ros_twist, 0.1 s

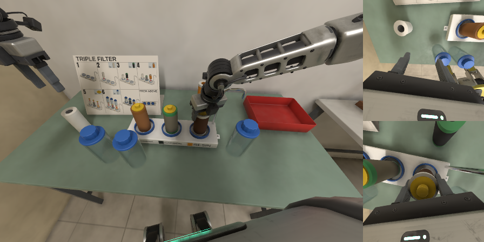R 441 -169 137, 25 3 -97, 13 -99 0, 58. L 518 308 292, 0 0 -100, -46 -89 0, 66. Base. Head -12 48. Camera 117 -16 491, 66 -14 -74, -21 -98 0

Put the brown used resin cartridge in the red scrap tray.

right_twist: {linear: {x: -0.001, y: -0.002, z: 0.108}, angular: {x: 0.00, y: 0.00, z: 0.00}}
right_gripper: {position: 0.047}
left_twist: {linear: {x: 0.000, y: 0.000, z: 0.000}, angular: {x: 0.00, y: 0.00, z: 0.00}}
left_gripper: {position: 0.066}
cmd_vel: {linear: {x: 0.000, y: 0.000}, angular: {z: 0.00}}
head: {pan: 0.00, tilt: 0.00}
